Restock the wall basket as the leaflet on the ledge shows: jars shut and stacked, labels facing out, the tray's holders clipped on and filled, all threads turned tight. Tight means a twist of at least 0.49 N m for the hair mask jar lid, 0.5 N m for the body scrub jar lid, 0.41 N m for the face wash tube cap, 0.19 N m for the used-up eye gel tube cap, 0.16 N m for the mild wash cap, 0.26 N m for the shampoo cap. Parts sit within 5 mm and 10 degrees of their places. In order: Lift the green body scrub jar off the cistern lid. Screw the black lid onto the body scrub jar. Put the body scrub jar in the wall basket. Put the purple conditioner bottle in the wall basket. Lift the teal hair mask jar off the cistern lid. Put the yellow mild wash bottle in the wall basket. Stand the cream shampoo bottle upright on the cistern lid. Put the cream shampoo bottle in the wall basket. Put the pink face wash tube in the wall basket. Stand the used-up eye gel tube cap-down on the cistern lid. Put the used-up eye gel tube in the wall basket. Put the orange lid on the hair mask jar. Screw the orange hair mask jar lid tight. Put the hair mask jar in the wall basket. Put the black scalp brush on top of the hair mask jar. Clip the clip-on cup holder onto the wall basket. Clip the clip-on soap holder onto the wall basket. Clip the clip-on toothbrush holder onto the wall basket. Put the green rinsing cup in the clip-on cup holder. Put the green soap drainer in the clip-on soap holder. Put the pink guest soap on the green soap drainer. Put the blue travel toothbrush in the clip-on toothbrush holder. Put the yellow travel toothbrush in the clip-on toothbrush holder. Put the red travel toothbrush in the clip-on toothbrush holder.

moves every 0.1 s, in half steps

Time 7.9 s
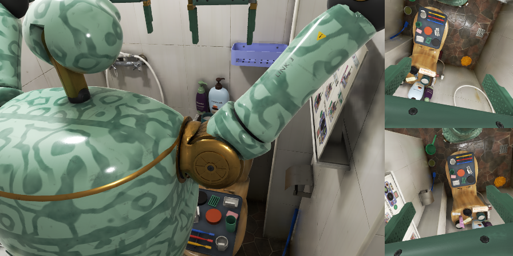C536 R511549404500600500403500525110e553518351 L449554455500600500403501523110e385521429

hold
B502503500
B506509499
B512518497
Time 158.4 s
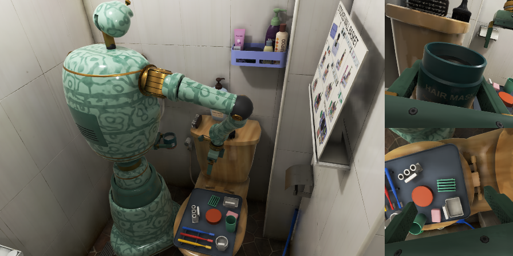C536 R503742501480598500529506595103e532630462 L451743557599500488488500401076e356688539

hold
Re497504495
Re492510483
Re488514476
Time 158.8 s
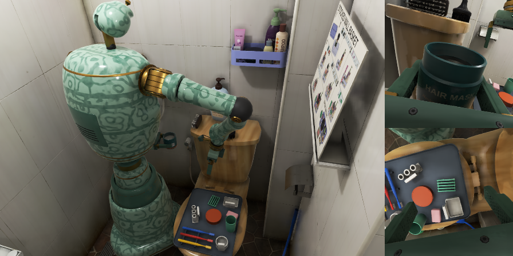C536 R503742501480598500529506595103e531631460 L451743557599500488488500401076e356689539

Re486516475
Re486514475
Re486514477
Re485514479
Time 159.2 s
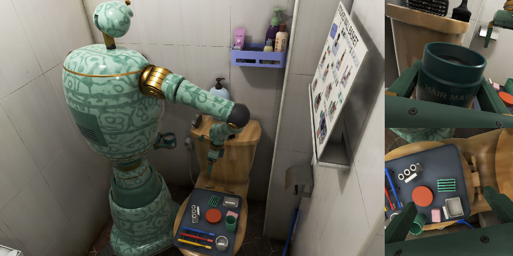C536 R503742501480598500529506595103e528634455 L451743557599500488488500401076e356689539

Re485514479
R500500500e485516479
Re485516479
R500498500e483518480
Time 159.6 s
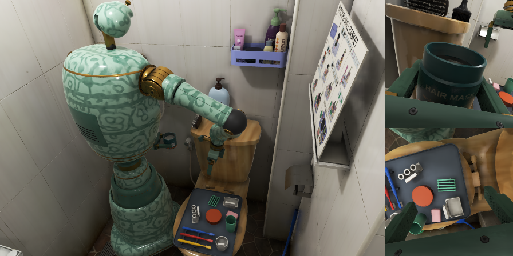C536 R503743501480598500529506595103e525637451 L451743557599500488488500401076e356689539

Re481518480
R500500500500498500500e477522479
Re475526478
Re470528475
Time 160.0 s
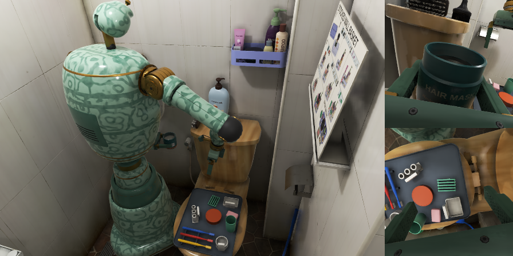C536 R503743501480598500529506596103e520642446 L451743557599500488488500401076e356688539

Re465532475
Re462534474
Re453540474
Re445546476
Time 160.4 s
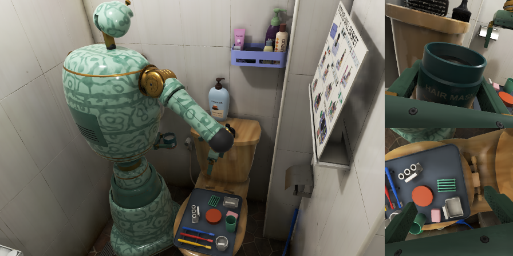C536 R503742501480598500529506596103e512649441 L451743557599500488488500401076e356689539

Re436552477
R498500499e428558483
Re422560490
Re428554498
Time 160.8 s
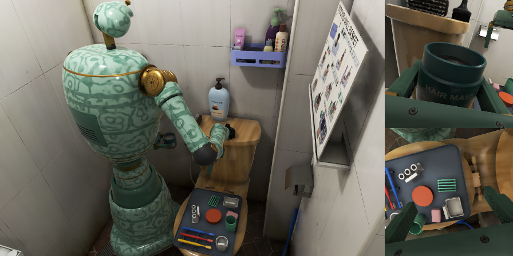C536 R503742501480598500529506596103e497660437 L451743557599500488488500401076e356689539

hold
hold
R499500502
hold
hold
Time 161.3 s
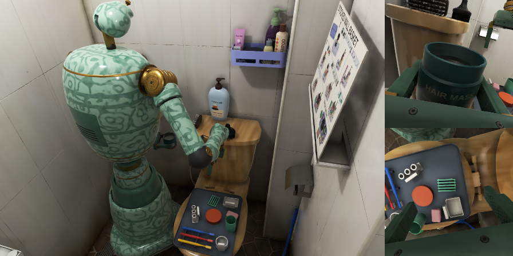C536 R503742501480598500529506596103e492664437 L451743557599500488488500401076e356689539

R497512489491506493500e486510504
R495532476480514484500
R492558456473522469500
R491578439472528459500
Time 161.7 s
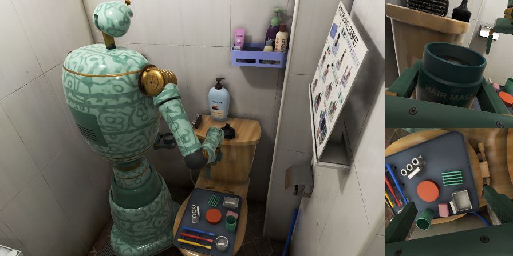C536 R502749496491599489539513591103e487668438 L451743557599500488488500401076e356688539

R489588428486528456500
R492590427505524462500e441500475
R496588426519518476500e466482465
R499586425527516491500e488478469
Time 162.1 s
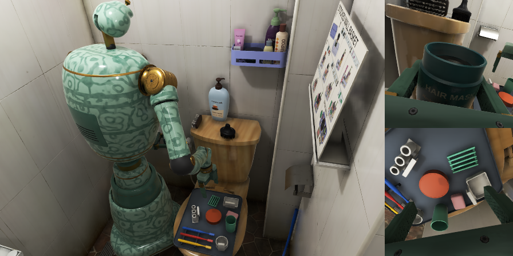C536 R500766483512598486556505583103e475669434 L451743557599500488488500401076e356688539

R502580428525516507500e515482485
R506570435518514518500
R508548452510510517500
R505528468502508513500
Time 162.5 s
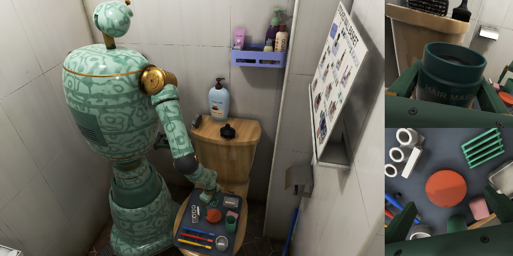C536 R501783469505600499565497576103e480667434 L451743557599500488488500401076e356688539

R502510486500504508500
R501502496
hold
hold
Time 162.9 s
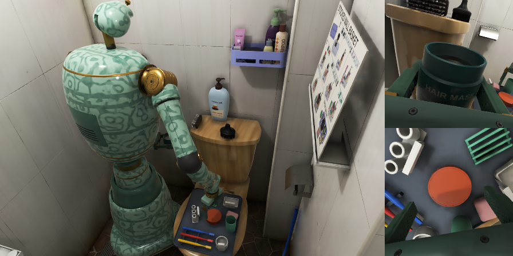C536 R501785466500600500567500574103e483667435 L451743557599500488488500401076e356688539

R501514498
R502528499
R502538499
R502542499498500499500
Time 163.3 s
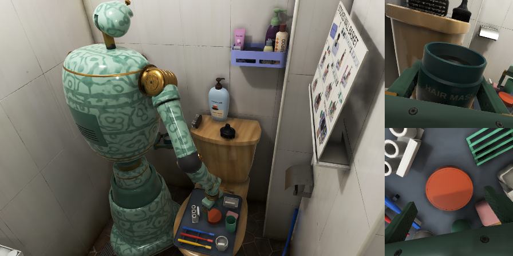C536 R502791466500600500567500574103e482671440 L451743557599500488488500401076e356688539

R502542499
R500538500
R500530500
R500522500
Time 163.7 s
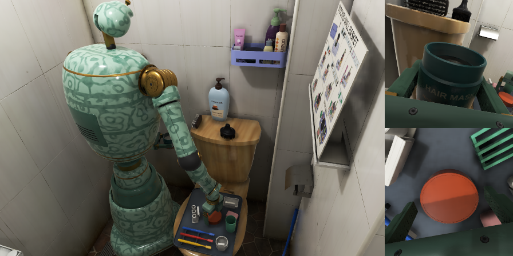C536 R502799466500600499567501575103e482677448 L451743557599500488488500401076e356688539

R500512500
hold
hold
R501498498501500498460
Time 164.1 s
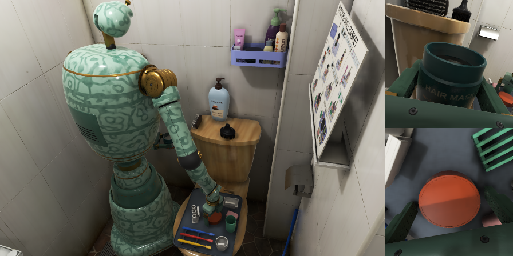C536 R502801466500600499567501575103e482678450 L451743557599500488488500401076e356688539

R501500498501500498460
R500500500500500500460
R499500502500500500490
R500500500500500500490
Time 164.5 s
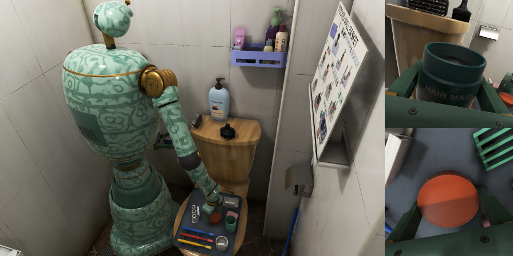C536 R502801466501600499567500575081e482678450 L451743557599500488488500401076e356688539

R500500500500500500490
hold
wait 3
R500480500
R498456501500496500500
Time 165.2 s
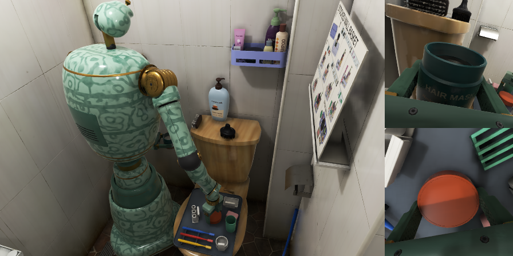C536 R502799466501600499567500575081e482677448 L451743557599500488488500401076e356688539

R491434510500478500500
R486420521498454499500e524446438
R478426533498432501500e533452457
R469442541498420501500e535464479
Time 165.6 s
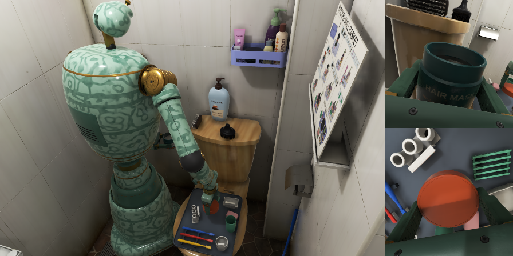C536 R499784470501600499541501591081e485667436 L451743557599500488488500401076e356688539

R468452547498414501500e535476493
R469454549498410501500e537482502
R469456551498412501500e539486509
R470458552498412501500
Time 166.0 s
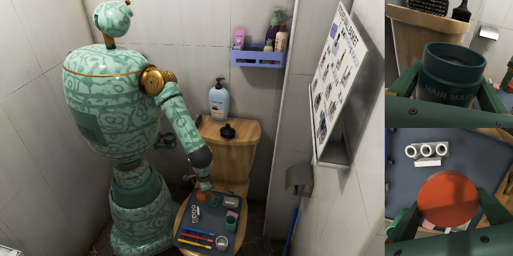C536 R492773482502600498470502595081e493662436 L451743557599500488488500401076e356688539

R470458552498414501500
R470456552496414501500
R470456552496414501500
R470456552496414501500
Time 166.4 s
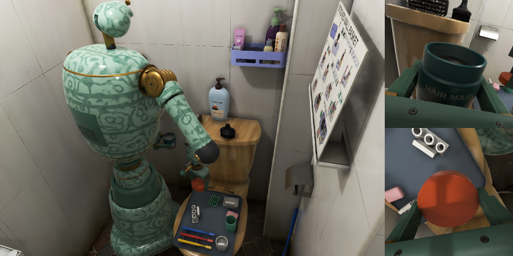C536 R486763493503600498418504557081e500662440 L451743557599500488488500401076e356689539

R470456552496412501500
R470454552495414503500
R470454552495414503500
R470456554495414503500
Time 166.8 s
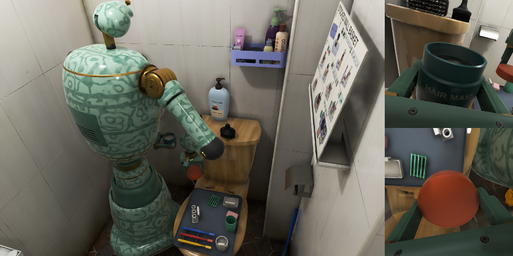C536 R480755503504600497400504503081e504663447 L451743557599500488488500401076e356689539

R470458554495414503500
R470456554495414503500
R470456552496414501500
R470458552496414501500
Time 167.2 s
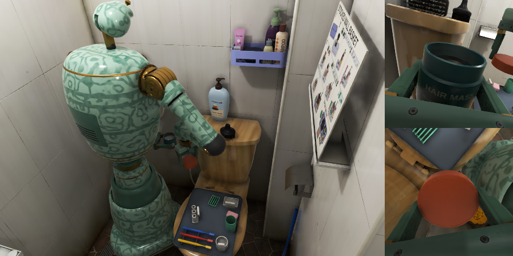C536 R473744515505600497424502435081e507667456 L451743557599500488488500401076e356689539

R470458554495412503500
R470460554495414503500
R470462552495414503500
R469462551495414503500
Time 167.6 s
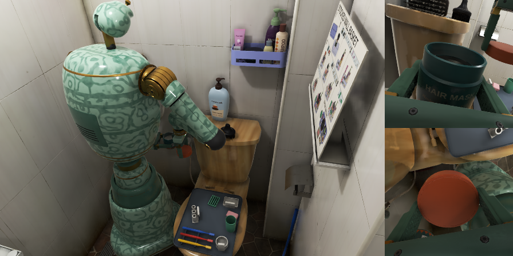C536 R467735527505600497479498402081e508671469 L451743557599500488488500401076e356689539

R469464549495414503500
R469466549496414505500
R469468549496414505500
R467468551497414503500
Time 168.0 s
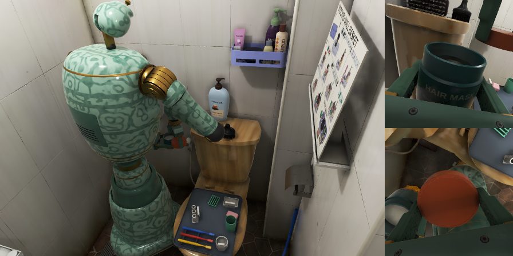C536 R461729536504600497535496406081e508672484 L451743557599500488488500401076e356689539

R467472551497414503500
R467474549497414503500
R467478549497414503500
R467482549497412503500
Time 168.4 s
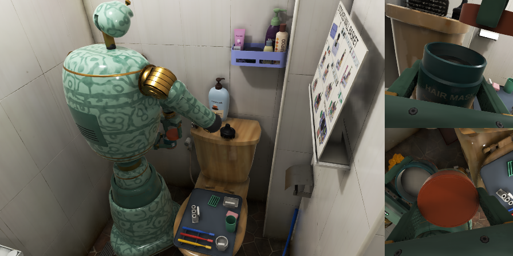C536 R453723548504600498589495454081e507672500 L451743557599500488488500401076e356689539

R466490546498414506500
R466496544500416506500
R472514540502426507500e476506526
R477530529503444505500e475514507
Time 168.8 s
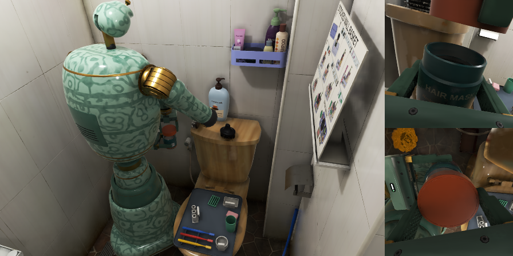C536 R447725557501600499599499510081e502671510 L451743557599500488488500401076e356688539

R487536515503468503500
R497534503
R500520500
hold
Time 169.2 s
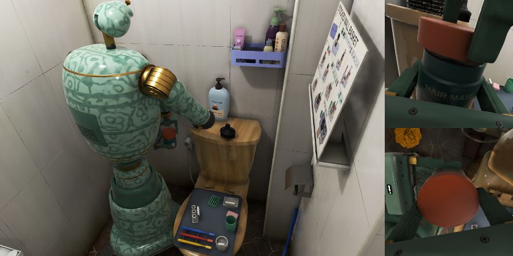C536 R446730558500600500598500519081e500674510 L451743557599500488488500401076e356688539

hold
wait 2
R502500494501500498500
R503500490501502496500
R500504492501516498500
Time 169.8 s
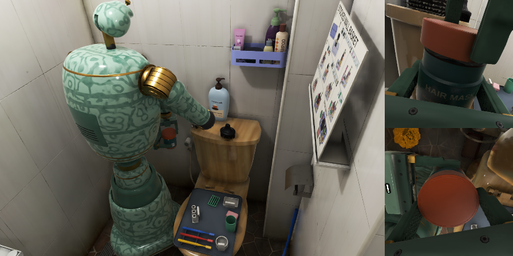C536 R446730557502600500598498518081e500674509 L451743557599500488488500401076e356688539

R499510498502532501500
R500510500502548501500
R500510500502558501500
R500510500501560498500
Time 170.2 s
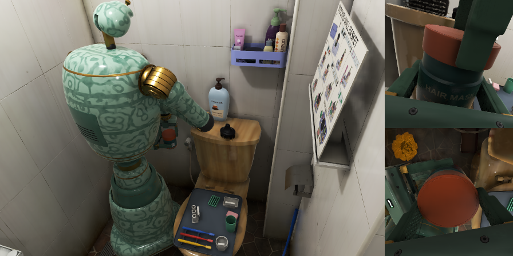C536 R446732557501600501599499486081e498676506 L451743557599500488488500401076e356688539

R502514501501552498500
R502522499501538498500
R505526497499522498500
R507524498497510497500e487510494
